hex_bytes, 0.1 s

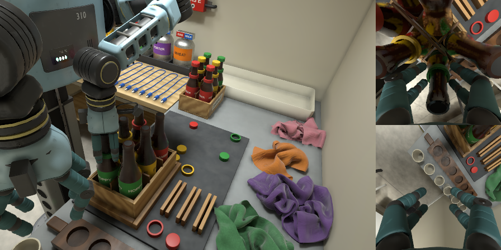R -156 298 189, 0 100 0, 90 0 43, 43, tips 19 -29 131, 19 30 131, -19 30 131, -19 -29 131. L -161 417 436, -1 100 0, 31 0 -95, 42, tips 19 29 131, 19 -29 131, -19 -29 131, -19 29 131. Base. Camera 608, 6 59 81, 99 -11 0

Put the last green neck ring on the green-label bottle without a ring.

8008008008008008009DA8008008008008008008008008008008008008017FB7B9800800800A10800800800800800800800800800800800800800800800
